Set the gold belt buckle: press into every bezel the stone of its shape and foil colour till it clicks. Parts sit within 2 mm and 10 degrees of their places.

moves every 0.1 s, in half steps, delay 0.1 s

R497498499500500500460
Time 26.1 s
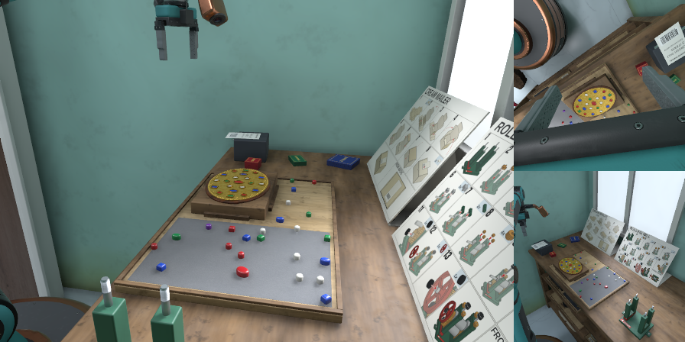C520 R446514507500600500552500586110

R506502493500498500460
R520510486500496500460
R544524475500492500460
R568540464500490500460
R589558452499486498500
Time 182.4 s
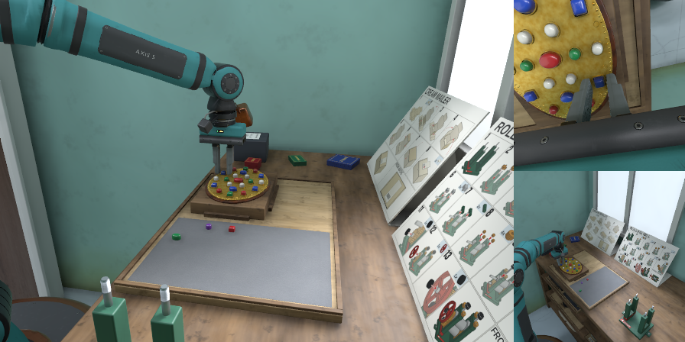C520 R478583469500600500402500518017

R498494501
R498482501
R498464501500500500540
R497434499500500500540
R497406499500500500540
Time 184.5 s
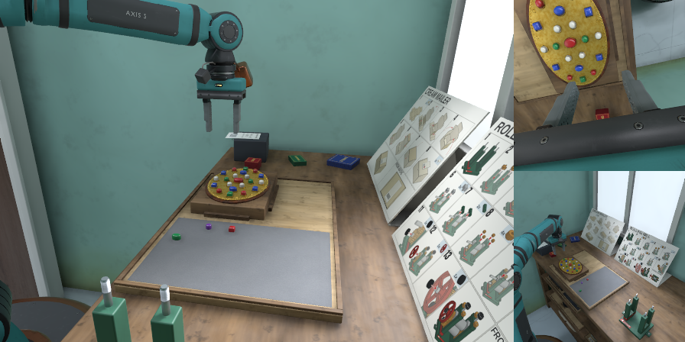C520 R478555469500600500402500518059

done
